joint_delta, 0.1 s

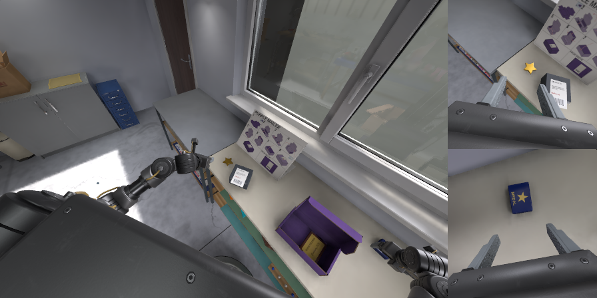R joints 5 18 34 79 -30 -71 31, 449 -584 89, 27 -22 -94, -57 -82 3, 89. L joints 8 34 -20 118 -29 -67 65, 540 291 257, 73 0 -68, 0 -100 0, 60. Torso joints 929. Base. Camera 124 29 863, 62 24 -74, 36 -93 0

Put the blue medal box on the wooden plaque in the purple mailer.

R581554429327575590482500 L500500500500500501500500 B500500500
